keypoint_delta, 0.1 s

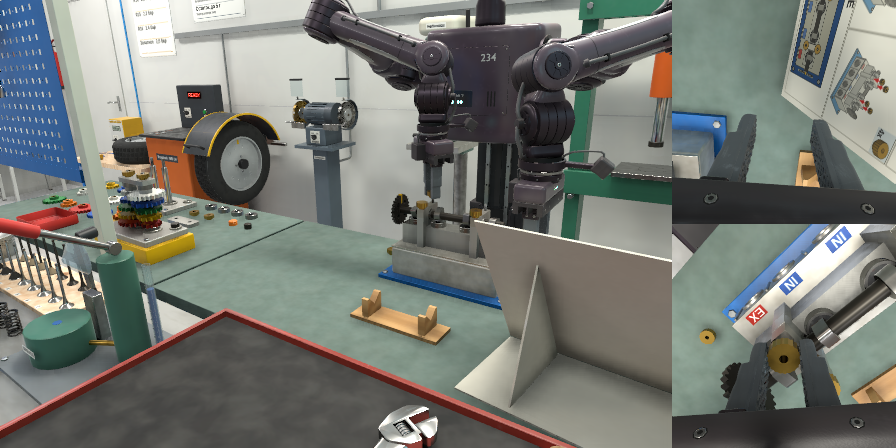R 203 305 1088, 0 100 0, 25 0 -97, 23. L 314 321 766, 0 100 0, -61 0 -79, 42. Base. Camera 1360, -2 32 95, 100 5 0

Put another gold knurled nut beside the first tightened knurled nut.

R500506500505499477494499522 L500500500499500500500500500 B500500500
